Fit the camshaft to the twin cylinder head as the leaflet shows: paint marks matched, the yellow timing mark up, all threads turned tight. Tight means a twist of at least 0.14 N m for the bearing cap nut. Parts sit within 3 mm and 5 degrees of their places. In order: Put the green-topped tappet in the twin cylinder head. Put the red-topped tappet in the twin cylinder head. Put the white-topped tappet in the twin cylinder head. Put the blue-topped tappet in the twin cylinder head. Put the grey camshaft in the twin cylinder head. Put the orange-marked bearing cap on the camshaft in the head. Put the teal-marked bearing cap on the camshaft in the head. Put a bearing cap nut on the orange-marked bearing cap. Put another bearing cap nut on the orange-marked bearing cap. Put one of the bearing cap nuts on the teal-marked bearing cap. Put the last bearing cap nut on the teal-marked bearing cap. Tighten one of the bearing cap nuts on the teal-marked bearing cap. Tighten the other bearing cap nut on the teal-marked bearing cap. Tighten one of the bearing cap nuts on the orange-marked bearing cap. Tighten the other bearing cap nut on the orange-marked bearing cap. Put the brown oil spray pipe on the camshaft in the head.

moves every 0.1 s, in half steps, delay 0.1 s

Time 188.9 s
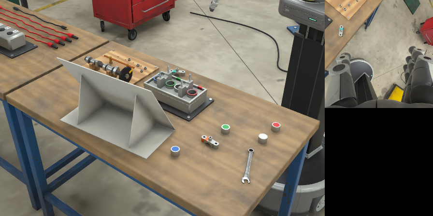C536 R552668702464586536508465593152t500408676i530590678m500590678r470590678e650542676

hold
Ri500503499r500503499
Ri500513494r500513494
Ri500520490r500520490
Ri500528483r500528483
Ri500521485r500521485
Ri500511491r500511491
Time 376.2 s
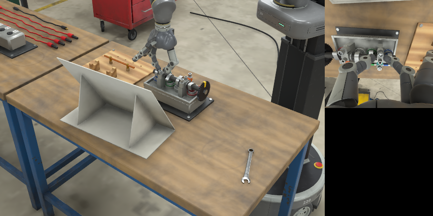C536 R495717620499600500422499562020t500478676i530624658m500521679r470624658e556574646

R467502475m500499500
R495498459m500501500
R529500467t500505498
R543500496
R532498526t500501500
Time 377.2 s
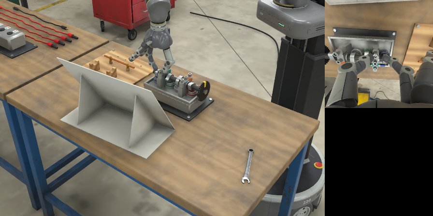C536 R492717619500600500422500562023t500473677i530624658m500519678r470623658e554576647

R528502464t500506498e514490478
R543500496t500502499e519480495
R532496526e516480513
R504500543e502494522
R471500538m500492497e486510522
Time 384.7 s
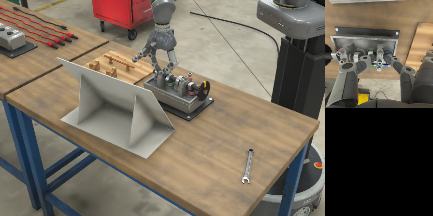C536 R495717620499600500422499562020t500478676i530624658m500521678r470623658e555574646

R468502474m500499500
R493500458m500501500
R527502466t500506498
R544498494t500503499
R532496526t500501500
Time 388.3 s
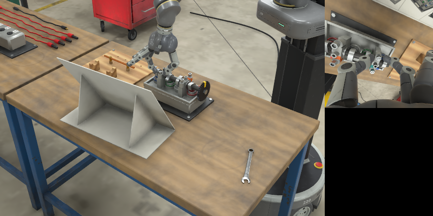C536 R494718617490599503406489532023t500476676i530624658m500522678r470623658e557573644

Rt500505500m500495500
Rt500505500
Rt500502500m500495500
Rt500499500m500495500
Rm500495500
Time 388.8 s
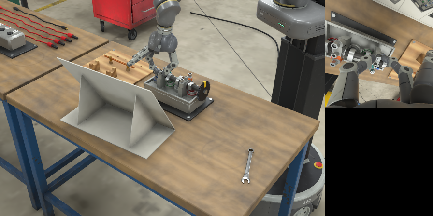C536 R494718617490599503406489532013t500480676i530624658m500516678r470623658e557573644

Rt500503499m500497499r500501499
Rt500510497i500498502m500489495r500498501
Rt500516494i500494505m500481491r500494505
Rt500516494i500490508m500478490r500492506
R500500500t500515494m500477489r500493505
Ri500492506m500476488r500495503
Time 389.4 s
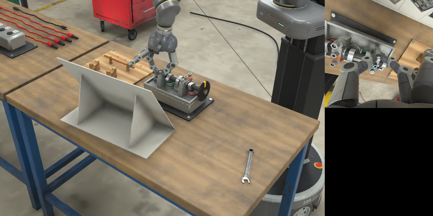C536 R493718617490599503406490532007t500483675i530619662m500514678r470615666e557573644

Ri500492505r500499501
Ri500492505
Ri500492505r500503498
Ri500492505r500501499
Ri500492504
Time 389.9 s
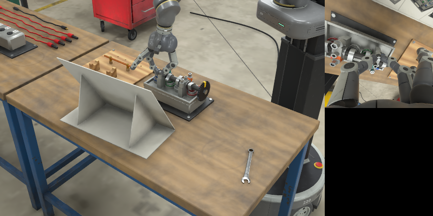C536 R493718617490599503406490532007t500483675i530606671m500514678r470608671e557573644

hold
hold
Ri500496502
hold
hold
hold
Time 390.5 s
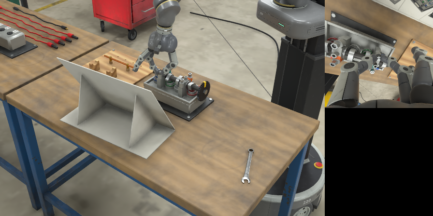C536 R493718617490599503406490532007t500483675i530595676m500514678r470603673e557573644

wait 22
Rm500475488
hold
hold
hold
hold
hold
hold
hold
hold
hold
hold
hold
hold
R500500500499504502500
R500500500499508502500
R500500500502514501500
R500500500502520501500
R500500500500524500500
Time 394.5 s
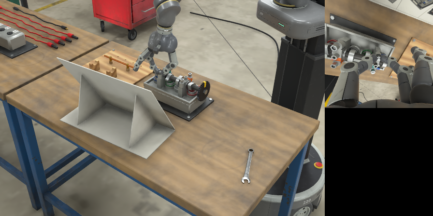C536 R493718617490599504407489536007t500483675i530595676m500514678r470603673e557573643

R500500500500526500500
R500500500500528500500
R500500500500528500500
R500500500500528500500e499502491
R500500500500528500500m500473486
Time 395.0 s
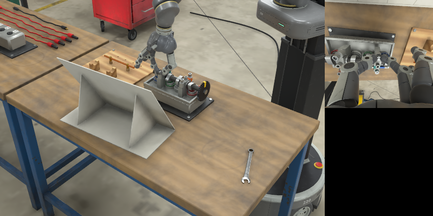C536 R493718617491599506421489560007t500483675i530595676m500514678r470603673e558574639

R500500500500528500500t500516493m500470484
R500500500502528501500t500518493m500469483
R500500500502528501500
R500500500500526500500
R500500500500522500500
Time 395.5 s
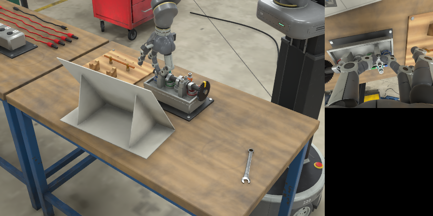C536 R493718617494599509439489579007t500483675i530595676m500514678r470603673e558575635

R500500500499518502500
R500500500499514502500
R500500500500508500500
hold
hold
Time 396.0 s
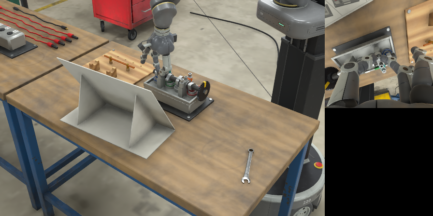C536 R493718617495599509452489587007t500483675i530595676m500514678r470603673e558575634

R502500501502502501500t500514494m500476488r500504498
Rt500505499m500491497r500501499
Rt500499500m500501500r500499500
Rt500498500m500502500r500499501
Rt500497500m500502500r500496502
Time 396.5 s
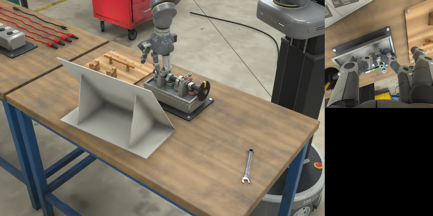C536 R493718617494599510452489587010t500482676i530595676m500515678r470603673e559575633

Rt500497500m500502500
Rt500497500i500504498m500502499r500501499
Rt500497500r500502499
hold
Rt500500499i500506497m500501500r500504498
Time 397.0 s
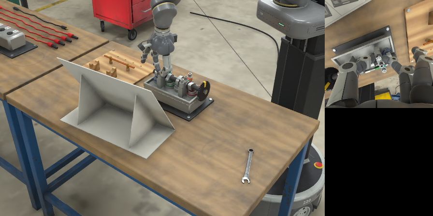C536 R493718617495599510453489587017t500478676i530597675m500518678r470602673e559575633

Rt500501500i500515491r500514491
Ri500516490r500514491
Rt500500501i500516489
Ri500513490r500507494
Ri500509493m500501501r500509493
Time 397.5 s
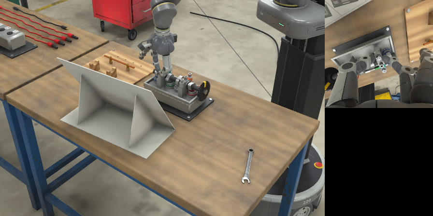C536 R493718617494599510453489587018t500478676i530615665m500519677r470615665e559575633

R500496500i500506495
R503476499r500505496
R508456492498496499500
R528456475496484498500r500501499
R547468455493472495500
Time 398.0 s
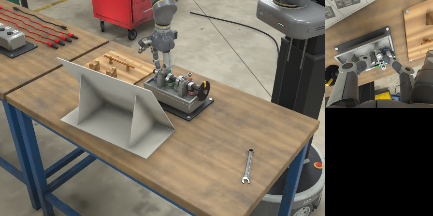C536 R494713617494599509451489587019t500478676i530624657m500520678r470625657e561572634

R556484443494466493500
R557500441494466493500r500502498e510490508
R555514445494468493500e500500504
R547524455494472493500
R530534469495482496500
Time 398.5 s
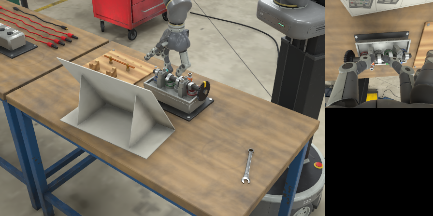C536 R509710602497600503427496569019t500478676i530624657m500520678r470622659e566567636

R514538486
R514524488
R522506488498500499500
R529498508
R528500531m500498499
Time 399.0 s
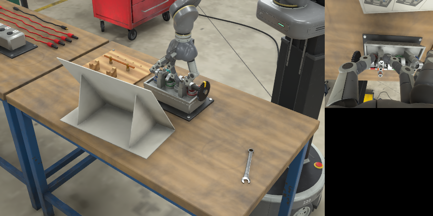C536 R515717596499600500422499562021t500478676i530624657m500522679r470622659e564570633

R503502545m500493498
R471500538m500491497
R457500504m500497499
R466500473
R493498458m500501500
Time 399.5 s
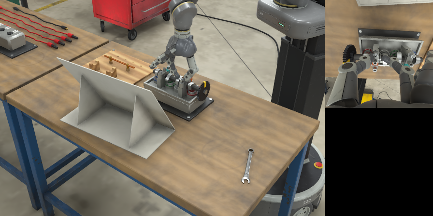C536 R514717603500600500422500562021t500474677i530624657m500519678r470622659e563569637

R529502467t500505498
R543500496
R532498526t500501499
R504502543m500495499
R471500538m500492498
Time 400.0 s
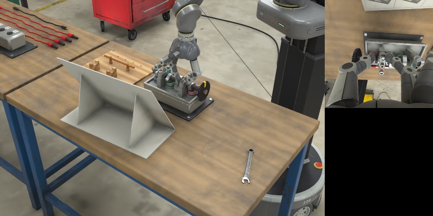C536 R518717599499600500422499562025t500478676i530624657m500527679r470622659e566568634

R459500505
R468500474m500499500
R493498458
R528502464t500506499
R544500494t500502500
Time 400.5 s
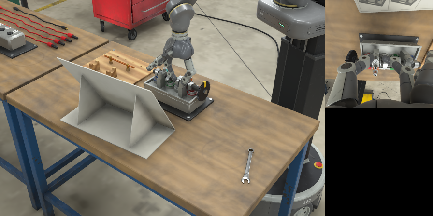C536 R512717599500600500422500562021t500476676i530624657m500520678r470623659e563570634

R532498526
R503502545e495494528
R471500538m500491498e481506529
R459500505m500497499
R468500472
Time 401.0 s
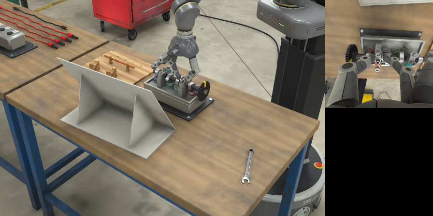C536 R515717604499600500422499562019t500478676i530624657m500520678r470623659e564568637

R493500458m500501500
R529502467t500505498
R543500496t500502499
R534498527
R504502543m500495499
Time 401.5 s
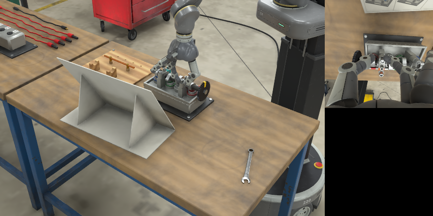C536 R516717597499600500422499562024t500478676i530624657m500525679r470623659e565569633

R471500538m500491498
R459500505m500497499
R468500474
R493498458
R528502464t500506499
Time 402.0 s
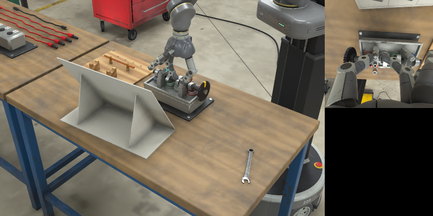C536 R512717601500600500422500562023t500473677i530624657m500519678r470623659e563570636

R544500494t500502500
R534498527
R505502545m500495499
R471500538m500491498
R457500504m500497499e476516512
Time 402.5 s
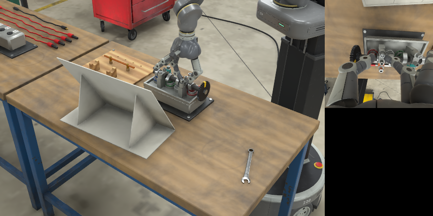C536 R517717602499600500422499562021t500478676i530624657m500522678r470623659e566568635

R468502474m500499500
R493500458m500501500
R530502465t500506498
R543498496t500502499
R532498526
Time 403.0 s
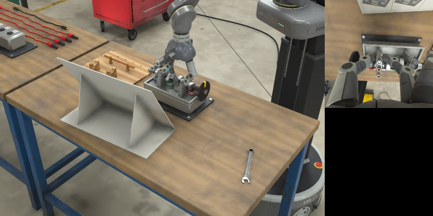C536 R515718597500600500422500562020t500477676i530624657m500520678r470623659e564570633

R504502543m500494499
R471500538m500491498
R459500505m500496499
R468500474m500499500
R493500458m500501500
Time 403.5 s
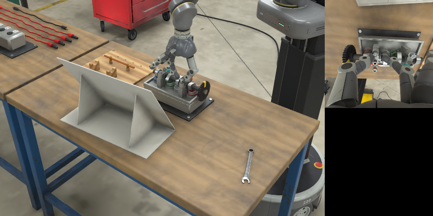C536 R514717603500600500422500562022t500474677i530624657m500519678r470623659e563569637

R528502464t500506499
R544500494t500503499
R532498526t500501500
R503502545
R471500538m500491498
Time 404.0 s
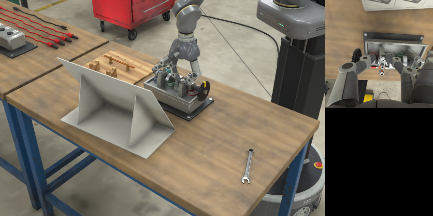C536 R518717599499600500422499562025t500478676i530624657m500527680r470623659e566568634

R459502505m500496499
R468500474m500499500
R493498458e499510482
R530502465t500506498e511498483
R543500496t500502499
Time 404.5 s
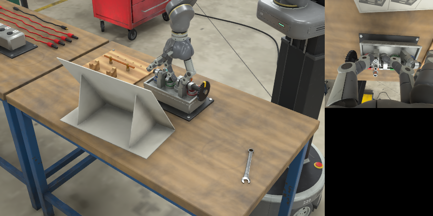C536 R512717600499600500422500562021t500475677i530624657m500519678r470623659e563571634

R532498526
R504502543
R471500538m500492498
R458502507
R468502474m500499500
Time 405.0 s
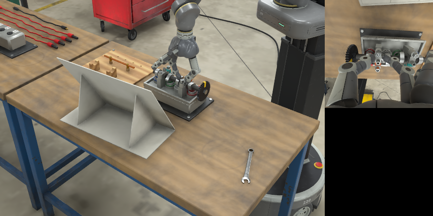C536 R516717603499600500422499562020t500478675i530624657m500521678r470623659e564569637

R493500458
R528500464t500506499
R543498496t500502500
R534498527
R506502544m500495498
